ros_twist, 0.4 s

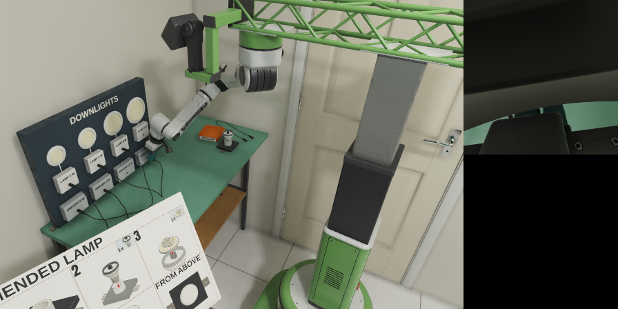R 859 40 55, 36 3 -93, 9 -100 0, 11. Base. Camera -165 960 961, 44 -71 -55, -84 -54 2

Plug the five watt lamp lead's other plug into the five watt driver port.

twist: {linear: {x: 0.011, y: 0.002, z: -0.001}, angular: {x: 0.00, y: 0.00, z: 0.00}}
gripper: {position: 0.000}
cmd_vel: {linear: {x: 0.000, y: 0.000}, angular: {z: 0.000}}
